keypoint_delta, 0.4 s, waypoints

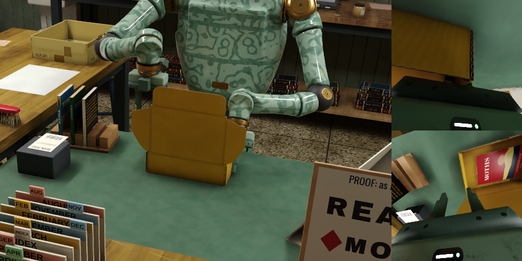R -112 667 1605, 0 100 -1, 96 0 -27, 46. L 150 820 1539, -13 86 -49, 97 0 -26, 9. Base. Camera 839, 2 41 91, 100 -5 0

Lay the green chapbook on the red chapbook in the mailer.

R430469558511500497487501509 L500500501491499501508499496 B500500500
